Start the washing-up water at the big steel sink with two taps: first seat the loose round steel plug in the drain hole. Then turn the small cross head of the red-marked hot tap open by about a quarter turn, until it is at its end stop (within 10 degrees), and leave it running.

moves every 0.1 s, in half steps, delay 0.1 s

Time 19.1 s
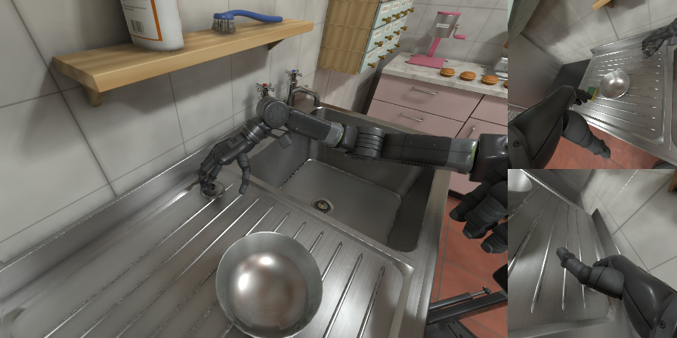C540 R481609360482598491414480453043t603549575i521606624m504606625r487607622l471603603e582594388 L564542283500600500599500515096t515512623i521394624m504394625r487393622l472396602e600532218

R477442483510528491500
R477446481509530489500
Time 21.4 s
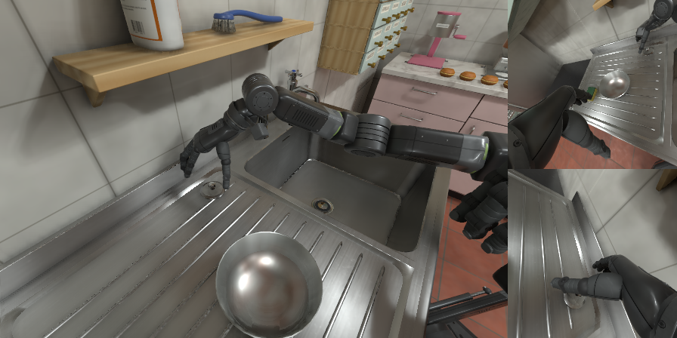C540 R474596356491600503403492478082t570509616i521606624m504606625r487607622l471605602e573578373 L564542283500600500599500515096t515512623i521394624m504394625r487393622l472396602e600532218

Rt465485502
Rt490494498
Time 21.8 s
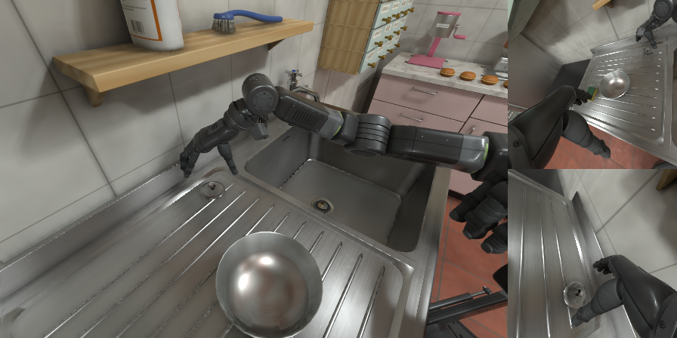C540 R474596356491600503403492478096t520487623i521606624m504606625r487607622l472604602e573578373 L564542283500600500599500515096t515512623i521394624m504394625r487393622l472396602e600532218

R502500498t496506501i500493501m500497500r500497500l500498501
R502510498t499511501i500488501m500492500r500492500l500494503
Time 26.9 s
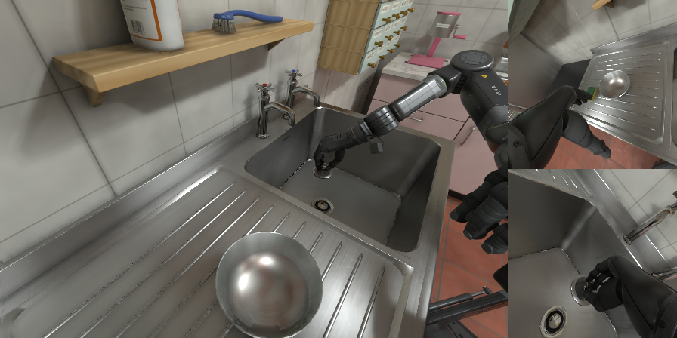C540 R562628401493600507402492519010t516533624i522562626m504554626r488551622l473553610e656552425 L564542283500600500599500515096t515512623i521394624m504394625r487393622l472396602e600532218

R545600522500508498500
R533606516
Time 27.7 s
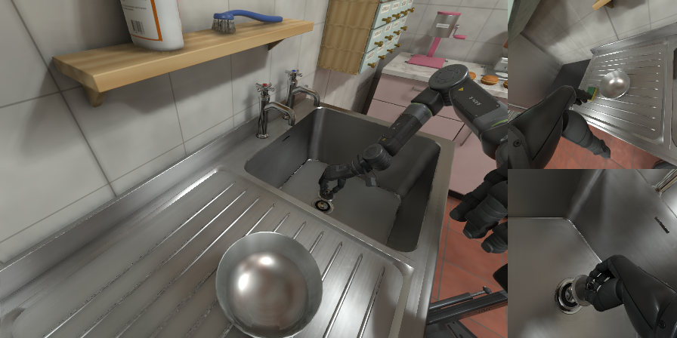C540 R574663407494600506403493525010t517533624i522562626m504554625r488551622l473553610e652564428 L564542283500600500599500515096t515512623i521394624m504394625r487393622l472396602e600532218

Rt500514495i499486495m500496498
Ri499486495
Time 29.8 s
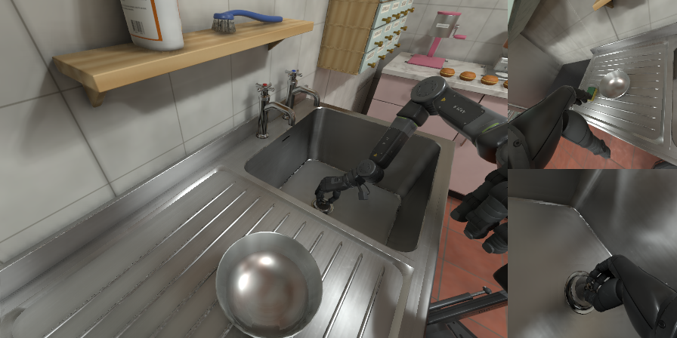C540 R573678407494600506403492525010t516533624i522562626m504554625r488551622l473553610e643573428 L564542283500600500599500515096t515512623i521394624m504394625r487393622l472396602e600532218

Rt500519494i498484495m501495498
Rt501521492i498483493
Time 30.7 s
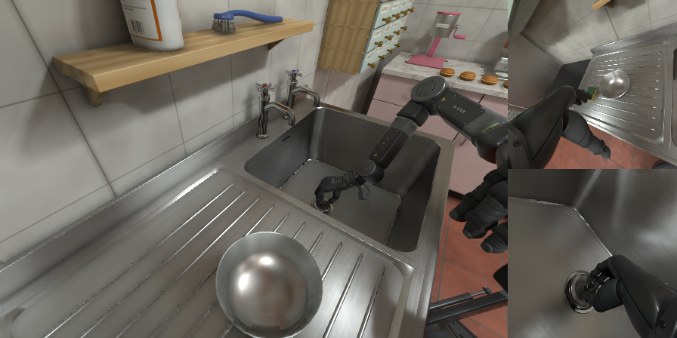C540 R573678407494600506403493525014t516531624i521564626m503555625r488552622l473554609e643573428 L564542283500600500599500515096t515512623i521394624m504394625r487393622l472396602e600532218

R500466498t499493500i500507499m500512500r500510500l500508500
R498450500502500502500t499488500i500512499m501514500r500521500l500518500
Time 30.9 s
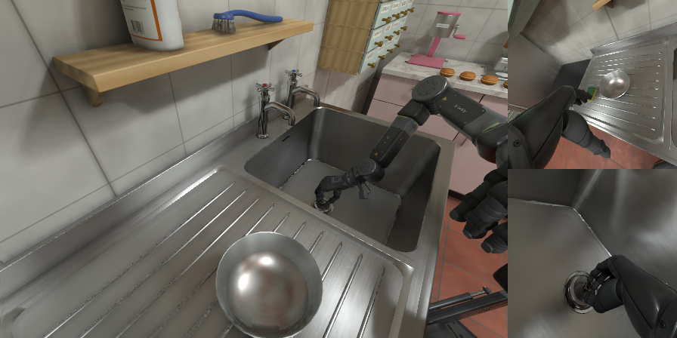C540 R573676407494600506403493525017t516529624i521565626m503557625r488555622l473557609e644572428 L564542283500600500599500515096t515512623i521394624m504394625r487393622l472396602e600532218

R494432502502500504500i500510500m500516501l500518500
R490414505502502504500i500505500e546466498
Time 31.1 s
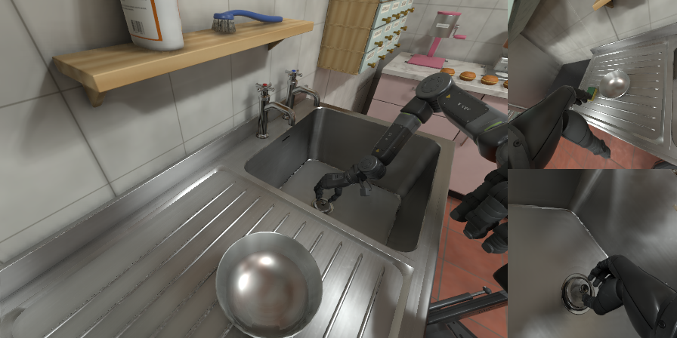C540 R573672407494600507403492525031t516523624i521571625m504566625r487565622l473565610e646569428 L564542283500600500599500515096t515512623i521394624m504394625r487393622l472396602e600532218

R486400507504502506500m500506500r500505500l500506499
R480392509505504510500
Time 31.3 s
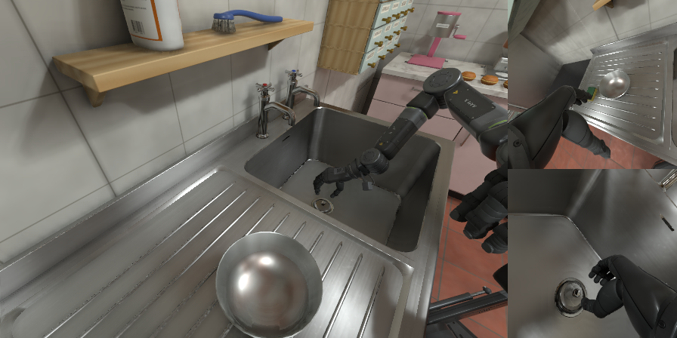C540 R572664408492599508404491525042t515518624i521576625m504574626r488575622l473576610e651566428 L564542283500600500599500515096t515512623i521394624m504394625r487393622l472396602e600532218

R475390511507504512500l500502500
R469390514509504512500
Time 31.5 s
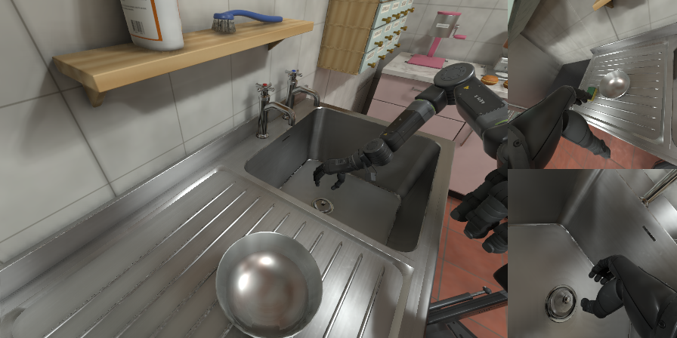C540 R570653409489599509404487526044t515517624i521576625m504576625r487577622l473578609e656562427 L564542283500600500599500515096t515512623i521394624m504394625r487393622l472396602e600532218

R465390516509504514500
R463394518509506516500
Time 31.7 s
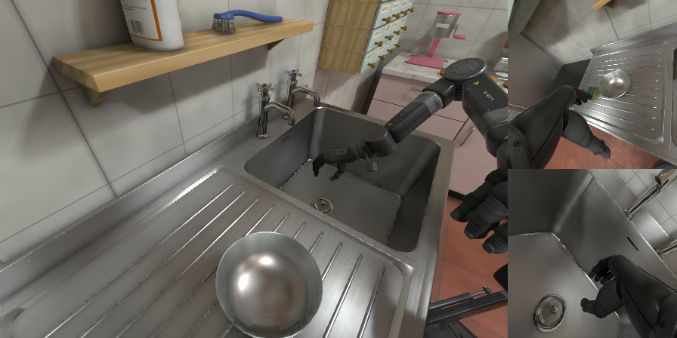C540 R567642411485598513405482527045t515517624i521576625m504577625r487577622l473579609e659558426 L564542283500600500599500515096t515512623i521394624m504394625r487393622l472396602e600532218

R459394518511506517500
R457394518511506519500
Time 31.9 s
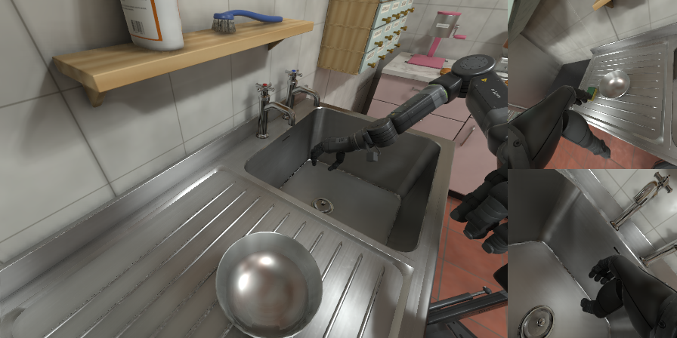C540 R563631413481597516407477528045t515517624i521576625m504577625r487577622l473579609e661556425 L564542283500600500599500515096t515512623i521394624m504394625r487393622l472396602e600532218

R455394516511504519500
R455394514509502522500
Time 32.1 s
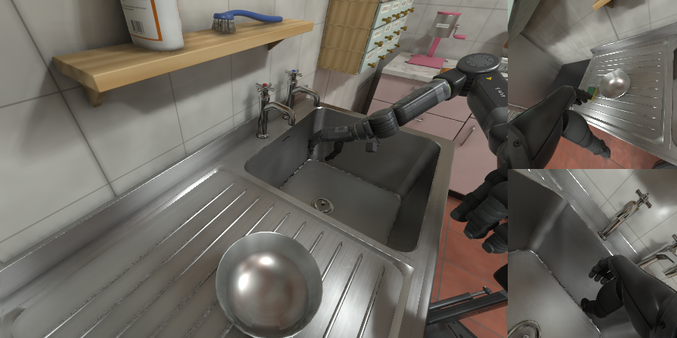C540 R558621415475595520409470529045t515517624i521576625m504577625r487577622l473579609e662555425 L564542283500600500599500515096t515512623i521394624m504394625r487393622l472396602e600532218

R454396510509500524500
R454396510509498526500
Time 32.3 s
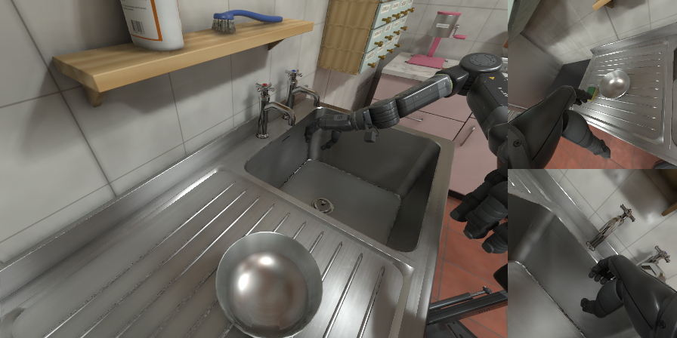C540 R553610417469592523412463529045t515517624i521576625m504577625r487577622l473579609e662554425 L564542283500600500599500515096t515512623i521394624m504394625r487393622l472396602e600532218

R454396508509494528500
R452396505508492530500
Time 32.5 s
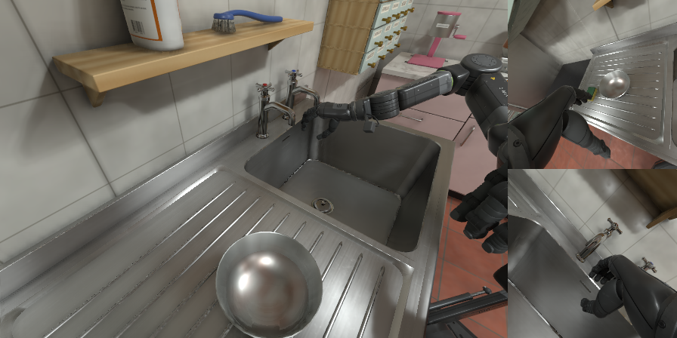C540 R548600418461588526415454527045t515517624i521576625m504577625r487577622l473579609e662555425 L564542283500600500599500515096t515512623i521394624m504394625r487393622l472396602e600532218

R454398502508490530500
R454400502506488530500
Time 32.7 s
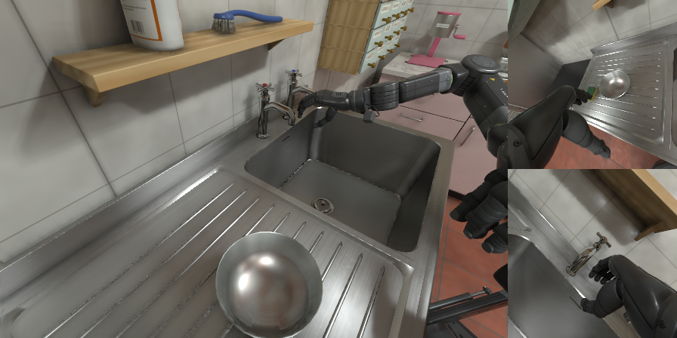C540 R543589419452583528420445523045t515517624i521576625m504577625r487577622l473579609e661556426 L564542283500600500599500515096t515512623i521394624m504394625r487393622l472396602e600532218

R458410500505488528500
R464422498503488526500
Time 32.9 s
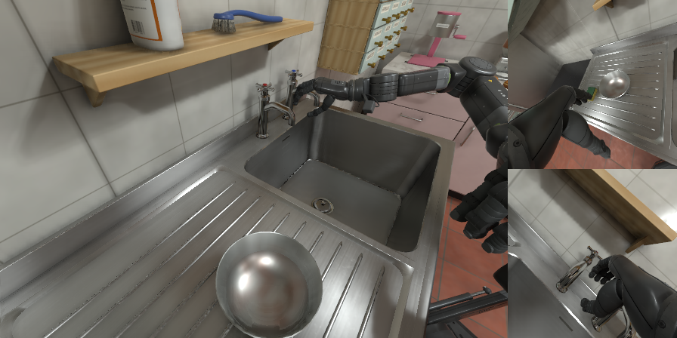C540 R538579420442577527425437519045t515517624i521576625m504577625r487577622l473579609e659557426 L564542283500600500599500515096t515512623i521394624m504394625r487393622l472396602e600532218

R472438497503490522500
R480452499501492516500
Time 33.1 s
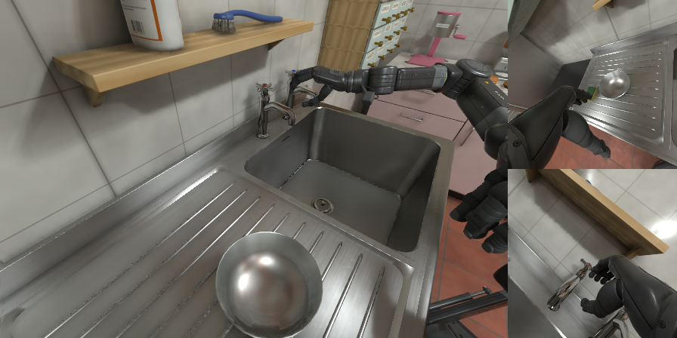C540 R533571420435571526430430515045t515517624i521576625m504577625r487577622l473579609e657559427 L564542283500600500599500515096t515512623i521394624m504394625r487393622l472396602e600532218

R486468497501494512500
R492478496
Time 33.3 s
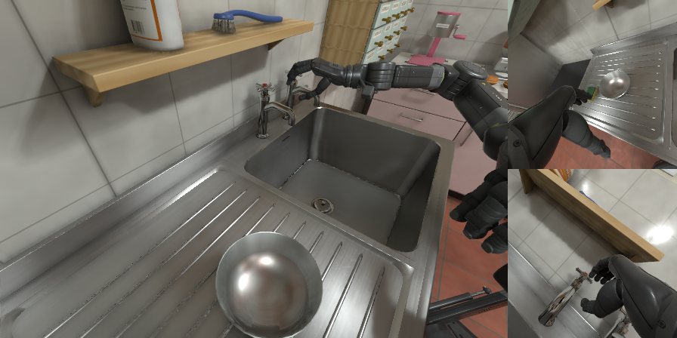C540 R531566420430567524433426513045t515517624i521576625m504577625r487577622l473579609e656560427 L564542283500600500599500515096t515512623i521394624m504394625r487393622l472396602e600532218

R496488498500498504500
R500492498
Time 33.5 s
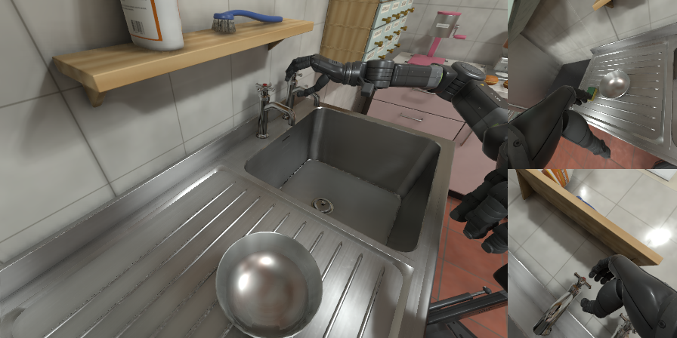C540 R530563419428565523435425511045t515517624i521576625m504577625r487577622l473579609e655561427 L564542283500600500599500515096t515512623i521394624m504394625r487393622l472396602e600532218

hold
hold
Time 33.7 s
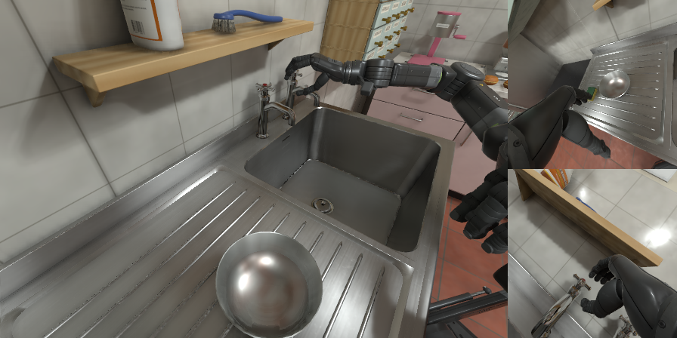C540 R529563419427565523436424511045t515517624i521576625m504577625r487577622l473579609e655561427 L564542283500600500599500515096t515512623i521394624m504394625r487393622l472396602e600532218

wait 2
Rt504502501i500504500
Rt529517498i501519499m500513503r500504500l500501500
Rt549539486i503541491m500539500r499521501l497508499
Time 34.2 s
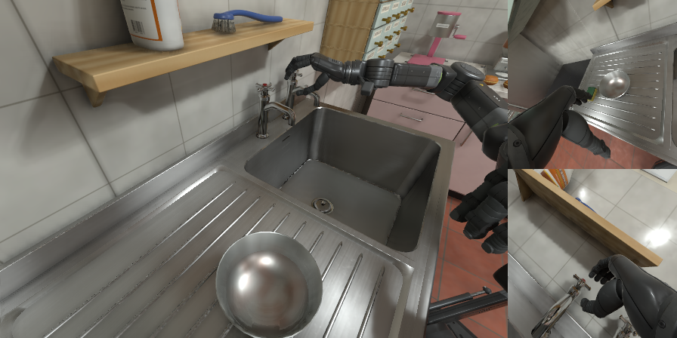C540 R529563419427565523436424511045t516517624i521577625m504577625r487577622l473579609e655561427 L564542283500600500599500515096t515512623i521394624m504394625r487393622l472396602e600532218

Rt546557468i504553479m500560488r497540495l493521494
Rt517563457i504544475m501556476r496554481l490531486
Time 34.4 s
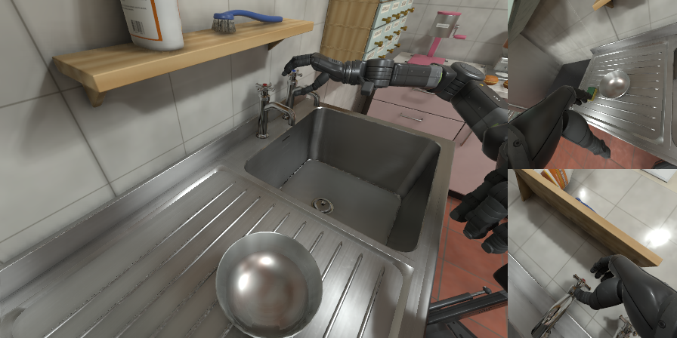C540 R529563419427565523436424511048t547534622i522599623m504595628r487585623l472582609e655561427 L564542283500600500599500515096t515512623i521394624m504394625r487393622l472396602e600532218

Rt488551462m501534478r496542477l492531481
Rt487527479i501508492r498523483l495518486
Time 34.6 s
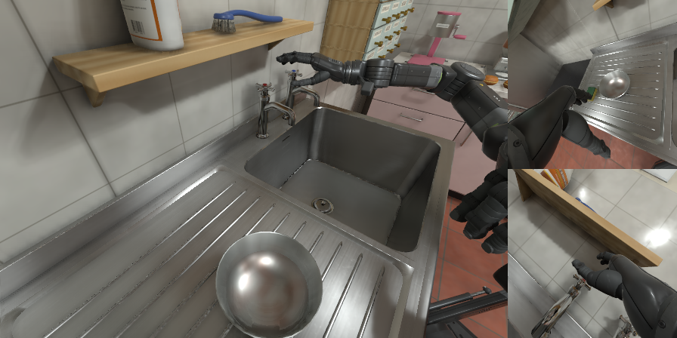C540 R529563419427565523436424511046t573576594i525635606m504638616r485621616l466601603e655561427 L564542283500600500599500515096t515512623i521394624m504394625r487393622l472396602e600532218

Rt494507495i499498502m500503497
Rt499493506i494477519m499479515r500493506l499500500
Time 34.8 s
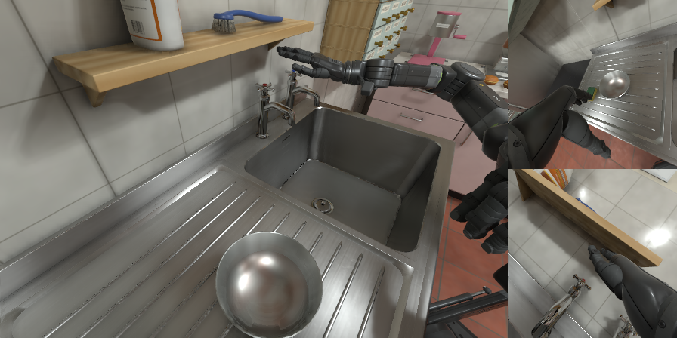C540 R529563419427565523436424511031t560601575i526642599m505651604r483642601l461618591e655561427 L564542283500600500599500515096t515512623i521394624m504394625r487393622l472396602e600532218

Rt494478513i491446528m499432520r502450521l502483511
Rt483466512i493423519m501402487r506409500l510440510
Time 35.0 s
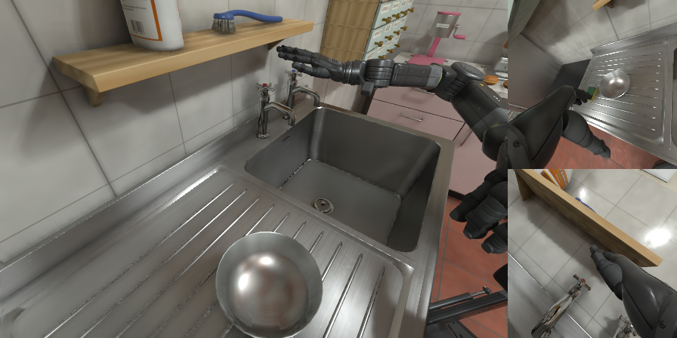C540 R529563419427565523436424511025t559600577i524634608m504646609r483641602l461619590e655561427 L564542283500600500599500515096t515512623i521394624m504394625r487393622l472396602e600532218

Rt471458501i497438506m502424457r507415460l516425480
Rt473465494m503466454r504454451l512447459
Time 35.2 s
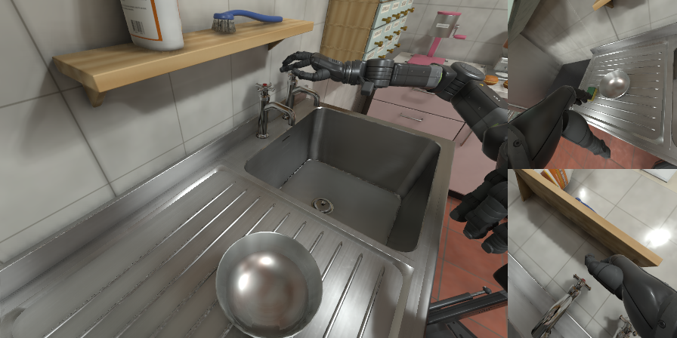C540 R529563419427565523436424511000t551581588i517587628m503578621r486586619l465592604e655561427 L564542283500600500599500515096t515512623i521394624m504394625r487393622l472396602e600532218

Rt481477496i501488498l509483464
Rt493491497i500496499
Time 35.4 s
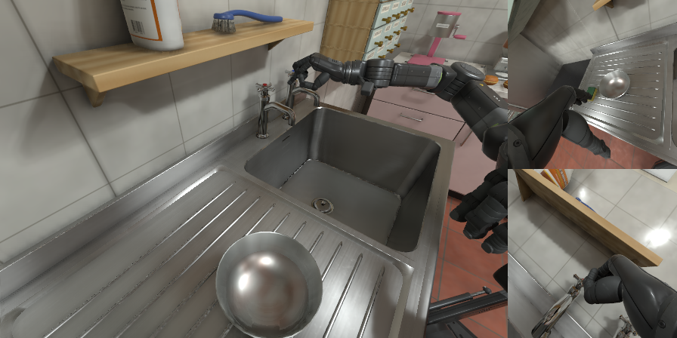C540 R529563419427565523436424511000t531555585i517556627m506545582r490541578l475540576e655561427 L564542283500600500599500515096t515512623i521394624m504394625r487393622l472396602e600532218

Rt496496497i500495499r500500494l501500495
R490496497i500496499m500500499
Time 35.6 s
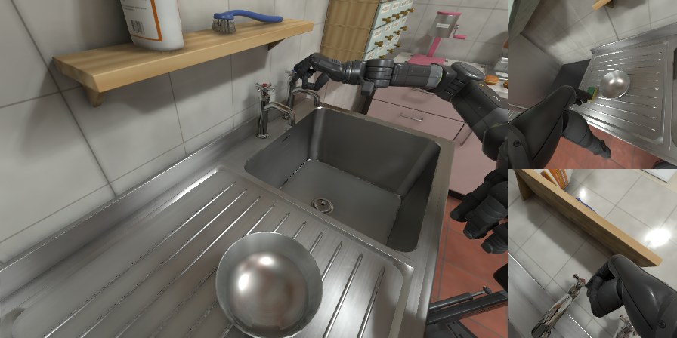C540 R529563419427565523436424511000t523546583i517552626m506544575r490540571l478539562e655561427 L564542283500600500599500515096t515512623i521394624m504394625r487393622l472396602e600532218

R470498496
R448500495
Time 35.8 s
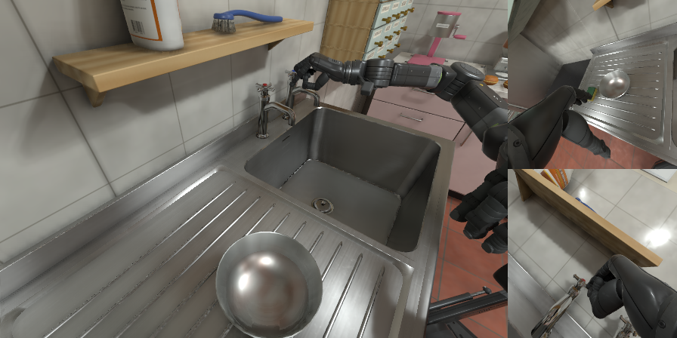C540 R529563419427565523436424511000t522545580i517550625m506544575r490540567l478539560e654562427 L564542283500600500599500515096t515512623i521394624m504394625r487393622l472396602e600532218

R434502494i500499500
R430506496
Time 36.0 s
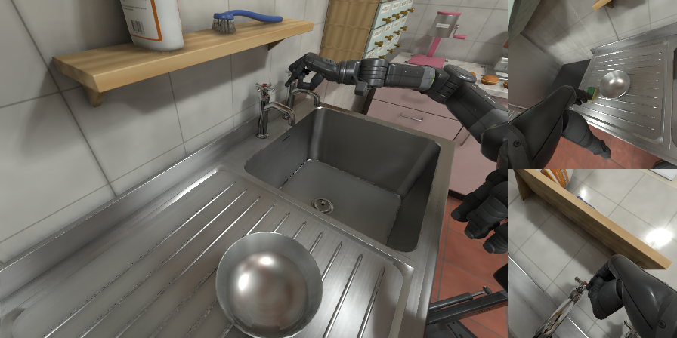C540 R524563419427565522436424511000t521544580i517549625m506544574r490540566l478539560e649564428 L564542283500600500599500515096t515512623i521394624m504394625r487393622l472396602e600532218

R438514499
R456520502
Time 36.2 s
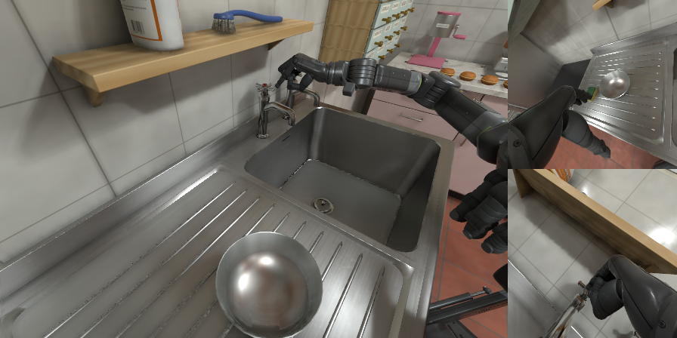C540 R516564419428565522436424511000t521544580i517548625m506544574r490540566l478539560e640569428 L564542283500600500599500515096t515512623i521394624m504394625r487393622l472396602e600532218

R480520505
R498518506
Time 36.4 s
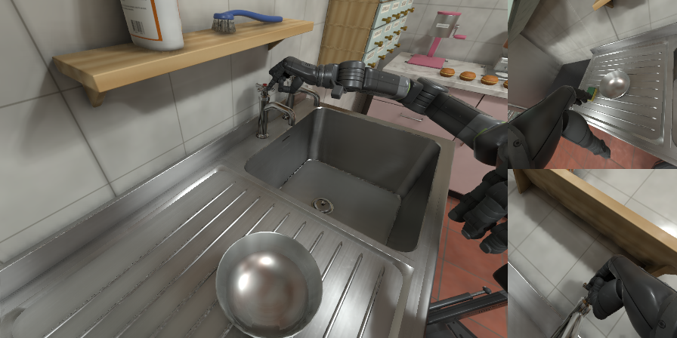C540 R511566419428565522435424511000t521544580i517548625m506544574r490540566l478539560e635573427 L564542283500600500599500515096t515512623i521394624m504394625r487393622l472396602e600532218

R509516510
R513512509
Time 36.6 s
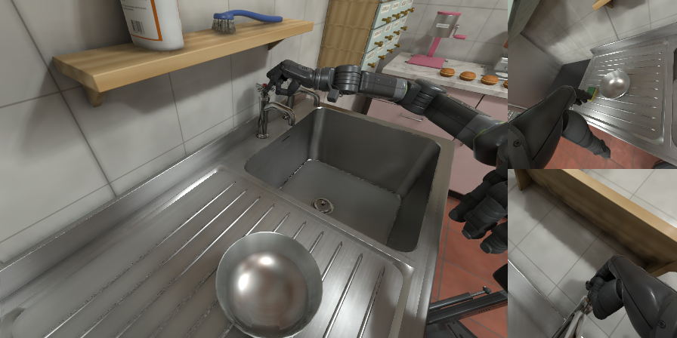C540 R510568420427565523436424511000t521544580i517548625m506544574r490540566l478539560e635573427 L564542283500600500599500515096t515512623i521394624m504394625r487393622l472396602e600532218

R519506511
R521498513500498500500
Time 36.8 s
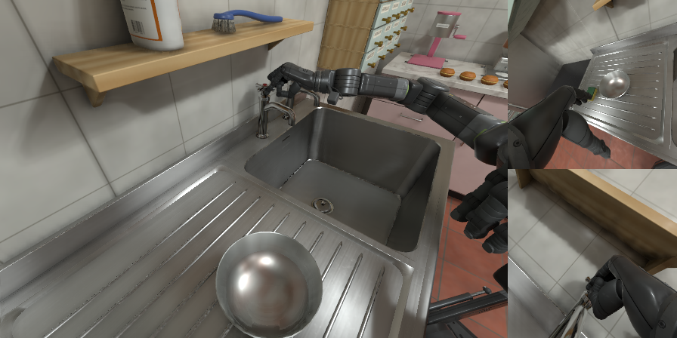C540 R511570421427565523436424511000t521544580i517548625m506544574r490540566l478539560e637572427 L564542283500600500599500515096t515512623i521394624m504394625r487393622l472396602e600532218

R519496515i500499500
R517496523i500498499
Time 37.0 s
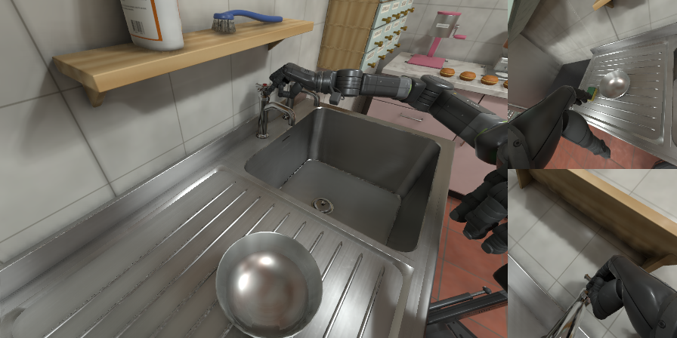C540 R512571422427565522436424511000t521544580i517551625m506544574r490540566l478539560e639570428 L564542283500600500599500515096t515512623i521394624m504394625r487393622l472396602e600532218

R518494531500500502500i500496499
R516496537i501496499
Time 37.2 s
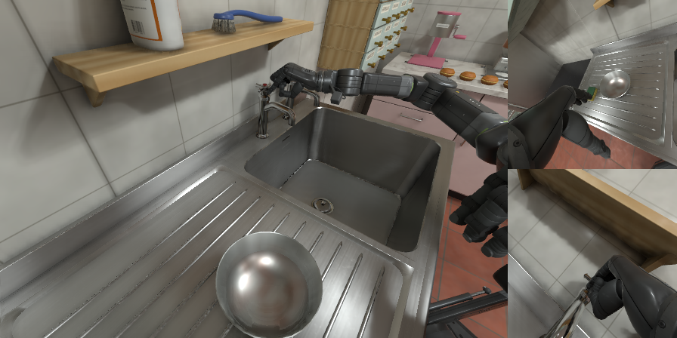C540 R513571423427565521436424510000t521544580i517551625m506544574r490540566l478539560e641569428 L564542282500600500599500515096t515512623i521394624m504394625r487393622l472396602e600532218

R510496540i500497499
R504494538500502500500i500497499
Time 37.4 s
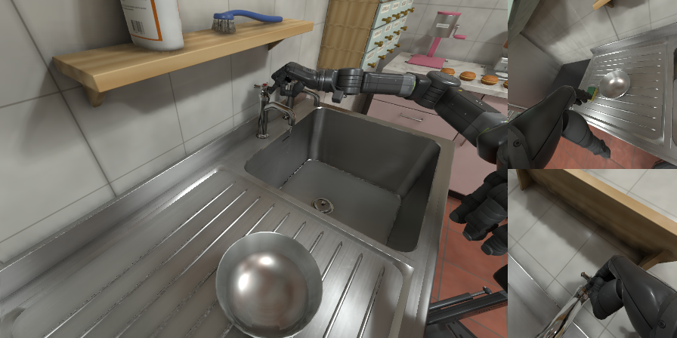C540 R514571425426564520436424509000t521544580i517548625m506544574r490540566l478539560e642567428 L564542283500600500599500515096t515512623i521394624m504394625r487393622l472396602e600532218

R496494534500500500500
R488494529
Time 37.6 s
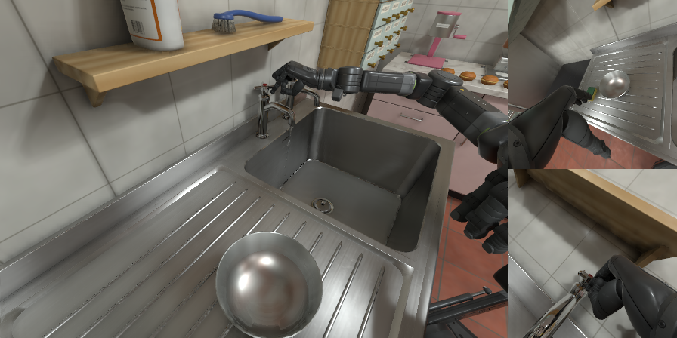C540 R514571428426565520436424510000t521544580i518544623m506544574r490540566l478539560e643567428 L564542283500600500599500515096t515512623i521394624m504394625r487393622l472396602e600532218

R485496525
R487496519i498508503
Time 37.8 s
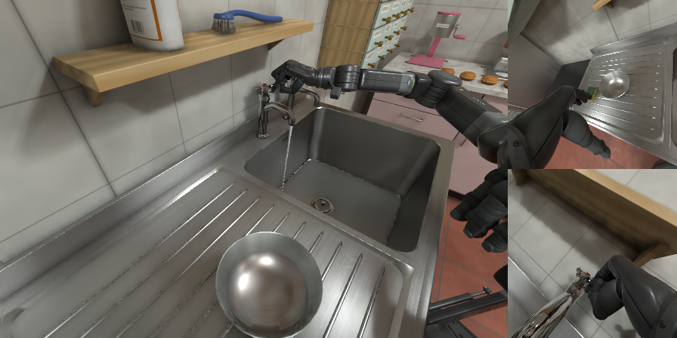C540 R514571431426565520436424509000t521544580i519540622m506544574r490540566l478539560e642568428 L564542283500600500599500515096t515512623i521394624m504394625r487393622l472396602e600532219

R491498515
Ri498510504
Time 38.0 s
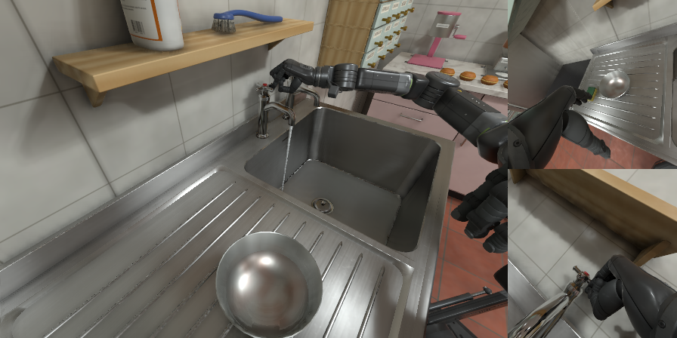C540 R512571432426565520436424509000t521543580i519540621m506544574r490540566l478539560e641568428 L564542283500600500599500515096t515512623i521394624m504394625r487393622l472396602e600532218

R496498506i497513505
hold
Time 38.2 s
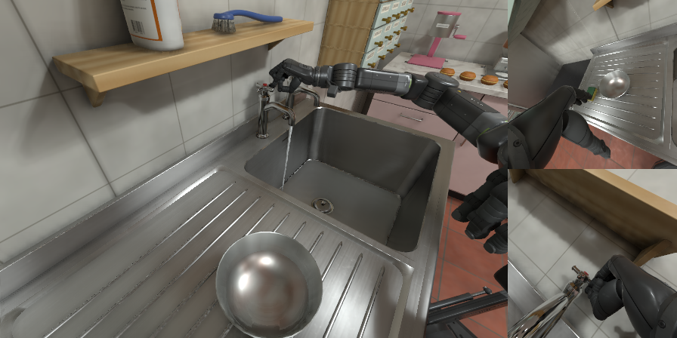C540 R512570432426564520436424509000t521543580i519539621m506544574r490540566l478539560e641569428 L565542283500600500599500515096t515512623i521394624m504394625r487393622l472396602e600532218

R498498504i497516505
R506494494i497515505
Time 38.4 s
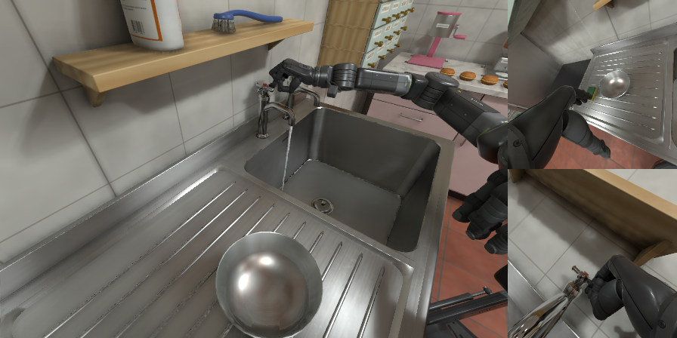C540 R512570432426564520436424509000t521544580i519538621m506544574r490540566l478539560e641569428 L565542283500600500599500515096t515512623i521394624m504394625r487393622l472396602e600532218

R519488483i496518506
R537468474500500500500i496518506
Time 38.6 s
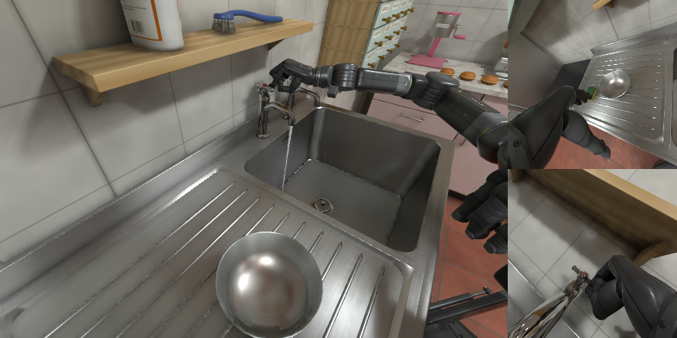C540 R513571432426565520436424509000t521544580i519540621m506544574r490540566l478539560e641568428 L564542283500600500599500515096t515512623i521394624m504394625r487393622l472396602e600532218

R555450473i497517505e548468499
R577448474i497515503e572462496
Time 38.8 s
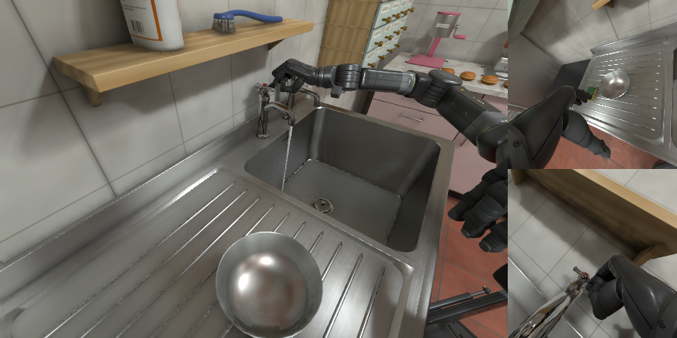C540 R515569430426565520436424509000t521544580i517550625m506544574r490540566l478539560e644566428 L564542283500600500599500515096t515512623i521394624m504394625r487393622l472396602e600532218

R593462473i500498500
R595478477i501491498
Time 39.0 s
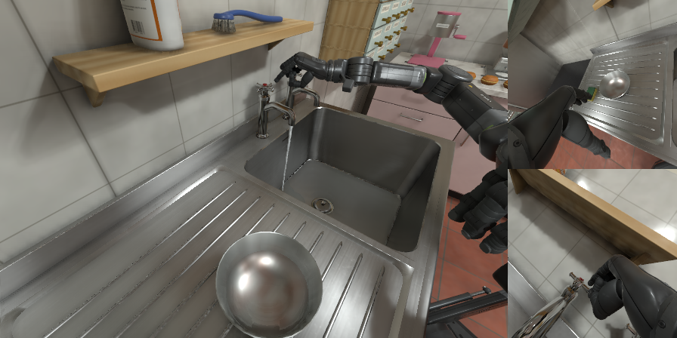C540 R522563427426564520436424509000t521544580i515561628m506544574r490540566l478539560e651562428 L564542283500600500599500515096t515512623i521394624m504394625r487393622l472396602e600532218

R589484477
R569490482i501492498
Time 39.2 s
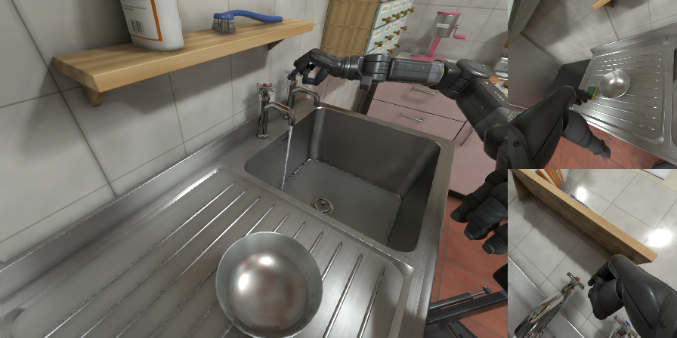C540 R532561425426564521436424509000t521544580i516556627m506544574r490540566l478539560e660558426 L564542283500600500599500515096t515512623i521394624m504394625r487393622l472396602e600532218

R549494485
R526498491
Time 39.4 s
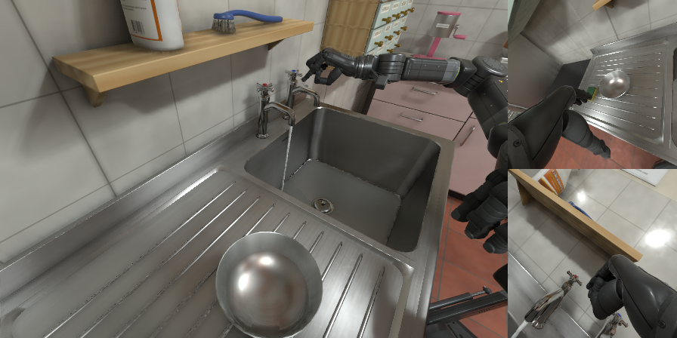C540 R540560423426564521436424509000t521544580i517549625m506544574r490540566l478539560e668556424 L564542283500600500599500515096t515512623i521394624m504394625r487393622l472396602e600532218

hold
hold
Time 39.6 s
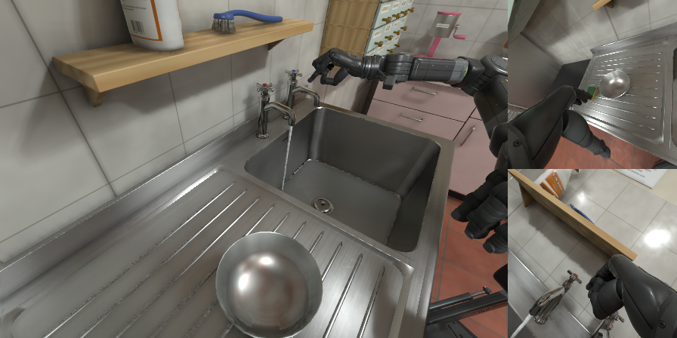C540 R543560422426564520436424509000t521544580i517548625m506544574r490540566l478539560e671555423 L564542283500600500599500515096t515512623i521394624m504394625r487393622l472396602e600532218

hold
R502496498
